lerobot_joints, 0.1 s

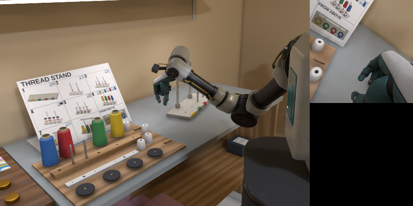R joints 26 37 108 15 -101 39, 493 -453 130, 0 0 -100, 79 -62 0, 12, tips 15 28 124, 15 66 125, 6 44 75, -10 40 66, -22 39 60. Torso joints 332. Base. Camera 192 614 523, 28 -90 -34, -96 -28 -5
{"j1.pos": 25.8, "j2.pos": 36.5, "j3.pos": 108.1, "j4.pos": 14.5, "j5.pos": -100.7, "j6.pos": 39.2, "grip.pos": 13, "thumb_x.pos": 14.9, "thumb_y.pos": 27.7, "thumb_z.pos": 124.4, "index_x.pos": 15.2, "index_y.pos": 66.0, "index_z.pos": 125.3, "middle_x.pos": 6.3, "middle_y.pos": 43.7, "middle_z.pos": 74.5, "ring_x.pos": -10.3, "ring_y.pos": 40.1, "ring_z.pos": 66.4, "little_x.pos": -21.8, "little_y.pos": 38.5, "little_z.pos": 59.9, "t1.pos": 332.2, "forward.pos": 0.0, "left.pos": 0.0, "turn_left.pos": 0.0}

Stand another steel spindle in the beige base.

{"j1.pos": 32.0, "j2.pos": 24.1, "j3.pos": 105.6, "j4.pos": 7.4, "j5.pos": -101.7, "j6.pos": 26.6, "grip.pos": 13, "thumb_x.pos": 15.0, "thumb_y.pos": 27.6, "thumb_z.pos": 124.4, "index_x.pos": 14.6, "index_y.pos": 65.6, "index_z.pos": 125.3, "middle_x.pos": 6.3, "middle_y.pos": 43.6, "middle_z.pos": 74.6, "ring_x.pos": -10.4, "ring_y.pos": 40.1, "ring_z.pos": 66.1, "little_x.pos": -21.6, "little_y.pos": 38.5, "little_z.pos": 59.9, "t1.pos": 332.2, "forward.pos": 0.1, "left.pos": 0.1, "turn_left.pos": 0.0}
